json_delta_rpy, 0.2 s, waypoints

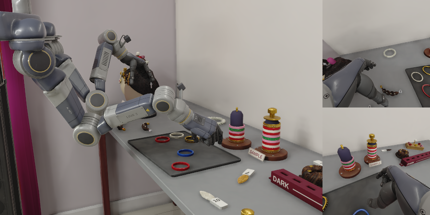R 623 -229 828, 28 47 -84, 86 -52 0, 44, tips 15 6 124, 15 87 125, 6 44 74, -10 40 66, -21 39 59. L 474 221 982, 16 -30 -94, -88 -48 0, 96, tips 15 12 123, 21 -106 124, 4 -106 125, -13 -107 122, -28 -104 102. Base. Camera 228 -1309 1209, 21 95 -22, 98 -22 -3

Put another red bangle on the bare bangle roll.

{"right": {"position": {"x": -45.6, "y": -20.6, "z": -10.0}, "rotation": {"roll": 0.1, "pitch": 0.1, "yaw": -1.0}, "thumb": {"thumb_x": 0.5, "thumb_y": 1.0, "thumb_z": 0.0}, "index": {"index_x": 0.0, "index_y": -0.3, "index_z": 0.0}, "middle": {"middle_x": 0.0, "middle_y": 0.0, "middle_z": -0.4}, "ring": {"ring_x": 0.0, "ring_y": 0.0, "ring_z": -0.1}, "little": {"little_x": 0.1, "little_y": 0.0, "little_z": -0.1}}, "left": {"position": {"x": -0.1, "y": 0.2, "z": -0.1}}, "base": {"forward": 0.1, "left": 0.2, "turn_left": 0.0}}
